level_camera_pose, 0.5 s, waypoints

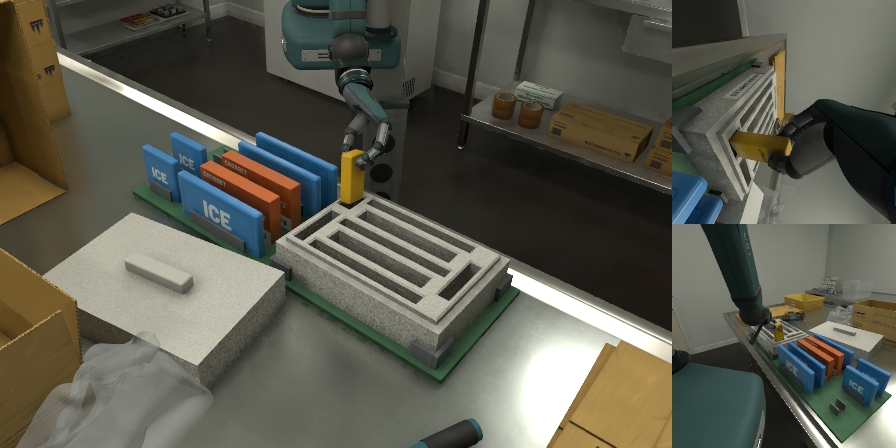R 47 579 964, -40 63 -66, 78 -15 -61, 18, tips 14 29 124, 22 62 125, 4 63 125. Base. Camera 745, 1 60 80, 100 -2 0
R512645491460563434578485439018t500500500i500500500m500500500 B500500500

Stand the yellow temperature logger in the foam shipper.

R512646492460563434578485439004t503521493i498485494m500493497
